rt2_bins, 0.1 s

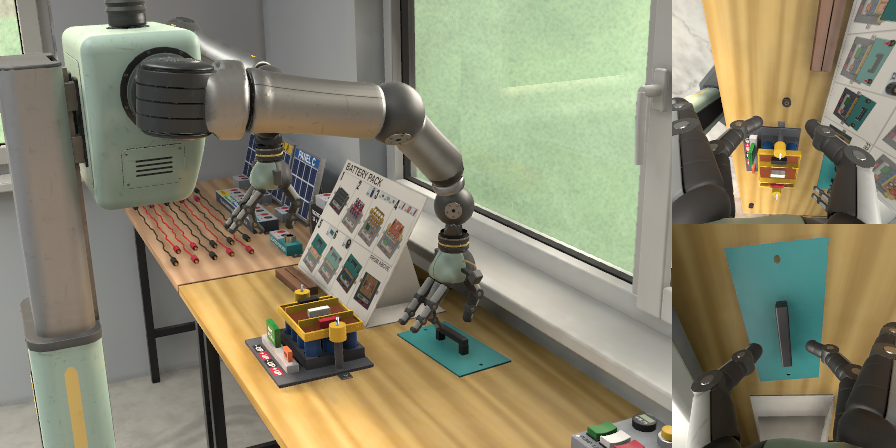R 614 -75 66, -1 1 -100, -100 -7 1, 50, tips 0 -35 144, 23 102 129, 0 33 146, -23 101 131. L 373 287 202, 0 -1 -100, 100 -1 0, 49, tips 0 34 145, 23 -100 131, 0 -32 147, -23 -102 129. Base. Camera -179 -1441 754, 36 89 -29, 92 -39 -4

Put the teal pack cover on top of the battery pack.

0 128 129 123 128 128 129 184 128 131 128 128 128 128 128 125 128 128 128 128 128 128 128 128 128 128 156 128 128 128 128 128 128 128 128 128 128 128 128 128 128 128
